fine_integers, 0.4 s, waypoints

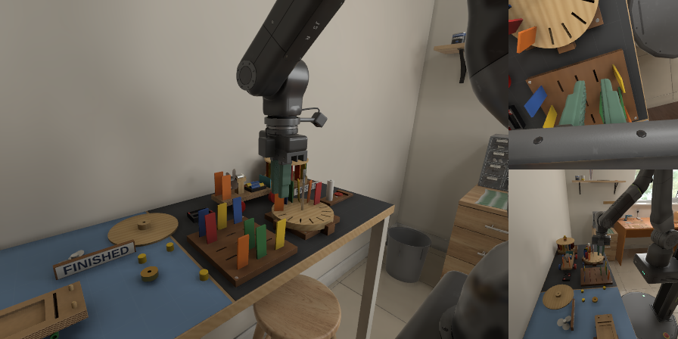R 453 -20 927, 1 -1 -100, -98 21 -1, 17. Base. Camera 93 339 1117, 75 -60 -28, -63 -78 0
45298,-2028,92678,-19798,24388,-137,1677,0,0,0

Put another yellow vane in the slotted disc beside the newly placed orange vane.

42133,952,90464,-22286,22084,4,1677,-39,-16,0
